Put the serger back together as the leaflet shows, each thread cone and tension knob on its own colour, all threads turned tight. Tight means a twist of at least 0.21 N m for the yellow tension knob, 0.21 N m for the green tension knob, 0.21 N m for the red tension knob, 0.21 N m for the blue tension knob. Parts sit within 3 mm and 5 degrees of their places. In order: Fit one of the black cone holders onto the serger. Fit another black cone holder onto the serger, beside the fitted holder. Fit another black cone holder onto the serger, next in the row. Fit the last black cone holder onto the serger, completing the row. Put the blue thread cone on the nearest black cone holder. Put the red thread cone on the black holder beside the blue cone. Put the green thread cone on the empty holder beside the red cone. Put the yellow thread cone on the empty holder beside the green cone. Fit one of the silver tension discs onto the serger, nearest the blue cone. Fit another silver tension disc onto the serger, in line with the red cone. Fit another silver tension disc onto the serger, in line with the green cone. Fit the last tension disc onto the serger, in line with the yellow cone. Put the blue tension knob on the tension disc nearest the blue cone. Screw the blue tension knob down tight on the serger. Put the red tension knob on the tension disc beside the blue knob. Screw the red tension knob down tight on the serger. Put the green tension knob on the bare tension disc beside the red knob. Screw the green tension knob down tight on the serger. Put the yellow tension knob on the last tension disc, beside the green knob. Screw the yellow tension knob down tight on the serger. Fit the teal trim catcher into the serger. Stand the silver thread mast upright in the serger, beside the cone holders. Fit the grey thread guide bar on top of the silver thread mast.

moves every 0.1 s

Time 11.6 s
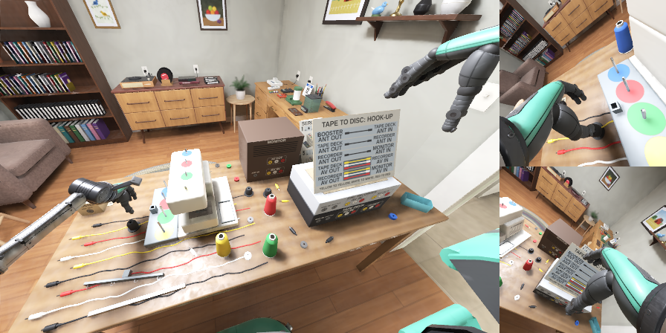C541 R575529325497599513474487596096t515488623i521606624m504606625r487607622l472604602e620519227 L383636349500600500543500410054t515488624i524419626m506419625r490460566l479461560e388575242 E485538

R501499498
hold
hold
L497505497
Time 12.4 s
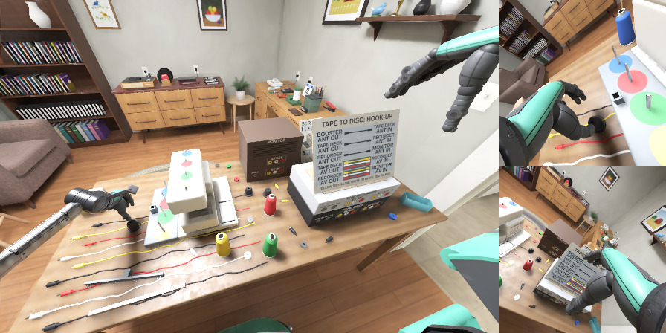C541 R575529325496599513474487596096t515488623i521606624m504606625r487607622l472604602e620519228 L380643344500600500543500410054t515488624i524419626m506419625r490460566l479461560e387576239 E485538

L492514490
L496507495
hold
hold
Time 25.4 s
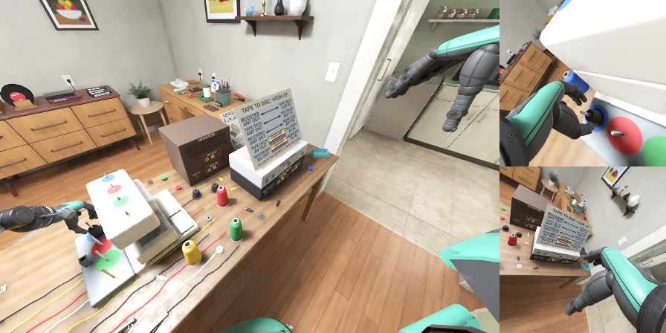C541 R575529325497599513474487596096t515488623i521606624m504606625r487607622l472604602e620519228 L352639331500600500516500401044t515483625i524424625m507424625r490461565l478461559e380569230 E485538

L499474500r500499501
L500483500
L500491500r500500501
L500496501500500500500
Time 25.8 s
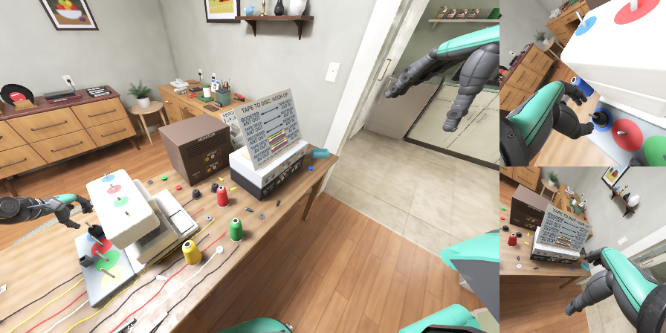C541 R575529325497599513474487596096t515488623i521606624m504606625r487607622l472604602e620519228 L352631331500600500516500401044t515483625i524424625m507424625r490460566l479461560e378566228 E485538

hold
hold
L501492498t500502500i500497500m500497500
L502482496t500505500i500495500m500495500
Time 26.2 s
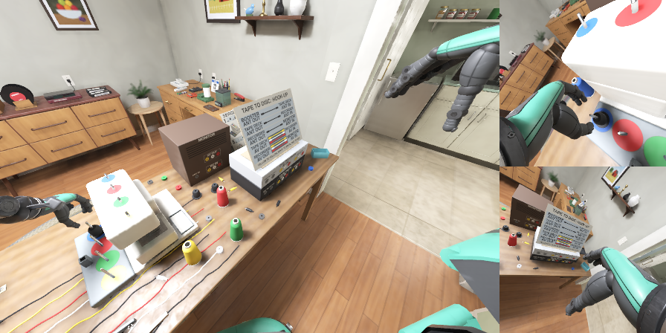C541 R575529325497599513474487596096t515488623i521606624m504606625r487607622l472604602e620519228 L352631331500600500516500401044t515483625i524424625m507424625r490460566l479461560e378565228 E485538

L503469495500499500500
L505458495
L506449496500499500500
L507446497500499500500
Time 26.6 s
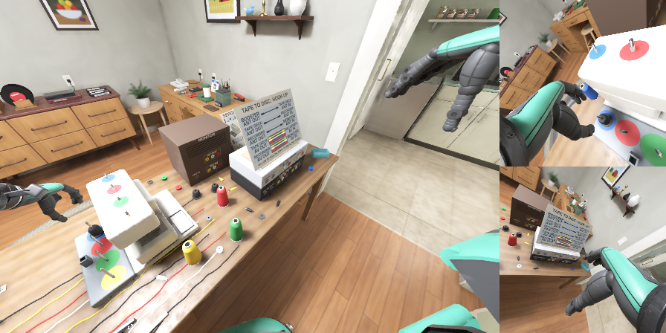C541 R575529325497599513474487596096t515488623i521606624m504606625r487607622l472604602e620519228 L354614329500600500518500402054t515488625i524419625m507419625r490460566l479461560e374559223 E485538

L507445498
L508446498500499499500
L512451496499498499500
L518457494499497500500
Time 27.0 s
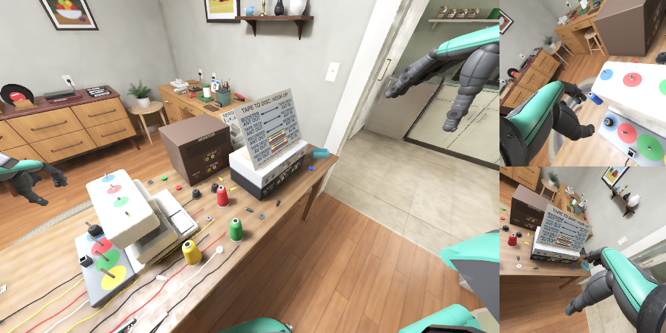C541 R575529325497599513474487596096t515488623i521606624m504606625r487607622l472604602e620519228 L357594328500600500519500402054t515488624i524419625m507419625r490460566l479461560e372552221 E485538

L527470490500495500500
L537482488500494500500
L543493486499493500500
L544497486499492500500e498490489
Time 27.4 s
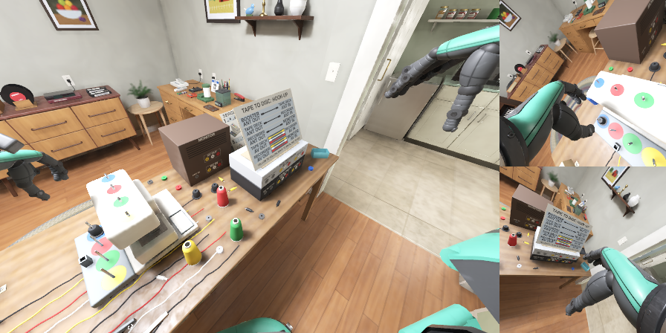C541 R575529325497599513474487596096t515488623i521606624m504606625r487607622l472604602e620519228 L369583324499600500527500404054t515488624i524419625m507419625r490460566l479461560e371548216 E485538

L535500489500494499500e499493494
L524500493500496499500
L512502496
hold
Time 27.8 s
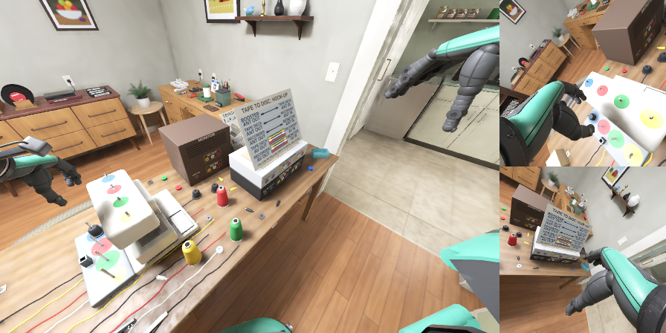C541 R575529325497599513474487596096t515488623i521606624m504606625r487607622l472604602e620519228 L383583319500600500535500406054t515488625i524419625m507419625r490460566l479461560e371547214 E485538

hold
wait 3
L500499500
hold
L501499500
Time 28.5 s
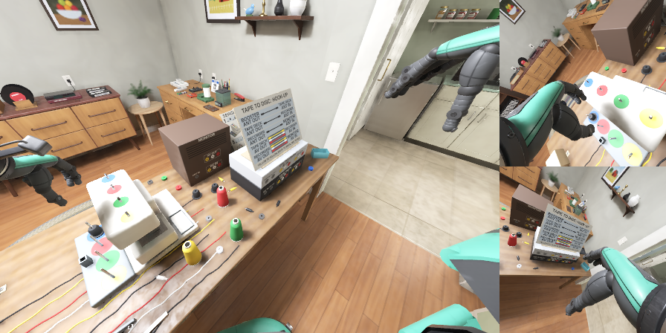C541 R575529325497599513474487596096t515488623i521606624m504606625r487607622l472604602e620519228 L383583319500600500535500406054t515488625i524419625m507419625r490460566l479461560e371547215 E485538

hold
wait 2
B502497495
B506489481
B512479464
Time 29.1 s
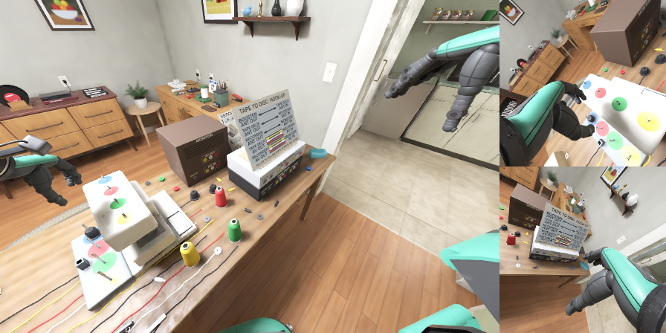C541 R575528325497599513474486596096t515488623i521606624m504606625r487607622l472604602e621519229 L384583320501600500535500406054t515488624i524419625m507419625r490460566l479461560e372547216 E485538

L504500504 B517470449
B520464441
B520463440
B518467446
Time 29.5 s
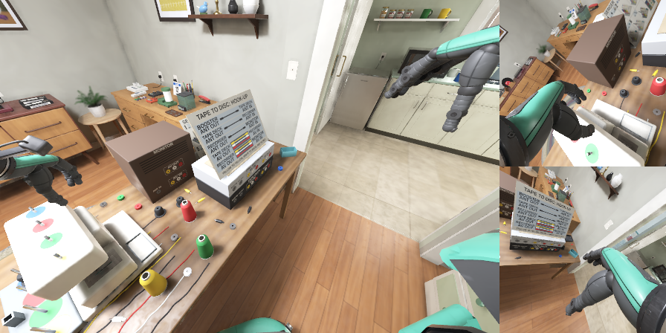C541 R575529325497599513474487596096t515488623i521606624m504606625r487607622l472604602e621519226 L383583319500600500534500406054t515488625i524419625m507419625r490460566l479461560e372547218 E485538

B514475458
B508486476
hold
hold
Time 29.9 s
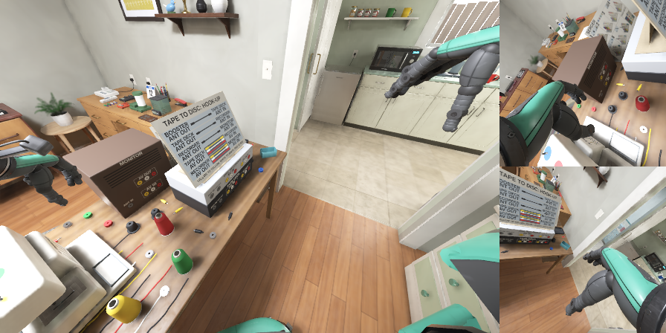C541 R575529325496599513474487596096t515488623i521606624m504606625r487607622l472604602e619519227 L383582319500600500535500406054t515488625i524419625m507419625r490460566l479461560e370547214 E485538

hold
hold
hold
hold
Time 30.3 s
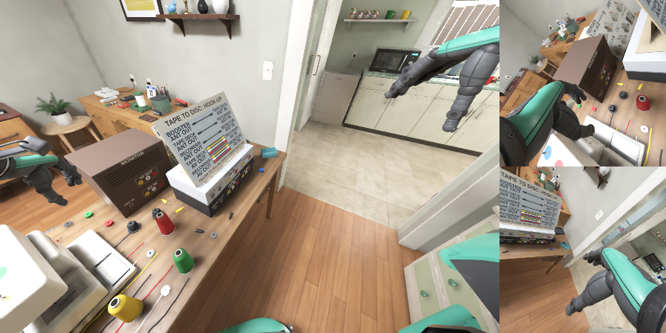C541 R575529325497599513474487596096t515488623i521606624m504606625r487607622l472604602e620519227 L383583319500600500535500406054t515488625i524419625m507419625r490460566l479461560e371547215 E485538

hold
hold
hold
hold
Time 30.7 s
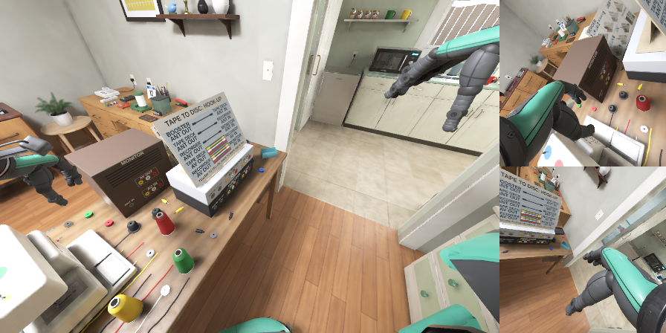C541 R575529325497599513474487596096t515488623i521606624m504606625r487607622l472604602e620519228 L383583319500600500535500406054t515488625i524419625m507419625r490460566l479461560e371547215 E485538

L502507505
L504515509500499500500
L506527516500497500500
L507536521500496500500
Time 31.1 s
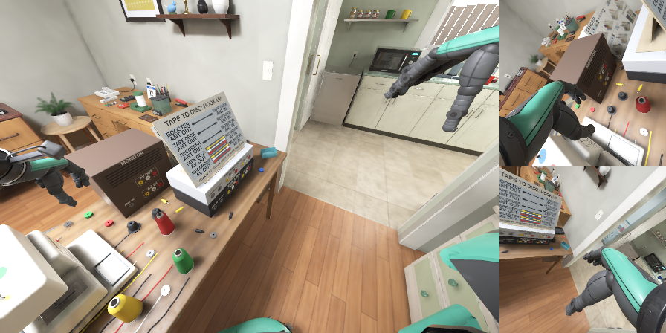C541 R575529325496599513474487596096t515488623i521606624m504606625r487607622l472604602e620519228 L384589323500600500536500407054t515488625i524419625m507419625r490460566l479461560e372551218 E485538

L509543524500496500500
L510546526500496500500
L510546527500496501500
L510546527501496501500
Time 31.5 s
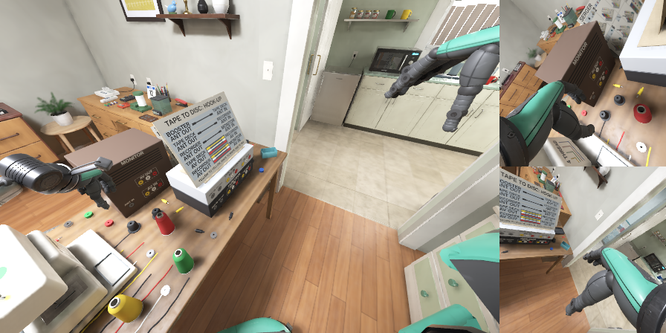C541 R575529325497599513474487596096t515488623i521606624m504606625r487607622l472604602e620519228 L388607334501600499541499409054t515488625i524419625m507419625r490460566l479461560e377562229 E485538

L511546526501496500500
L511547526500496500500
L510546527501496501500
L510546527501496501500e524518527
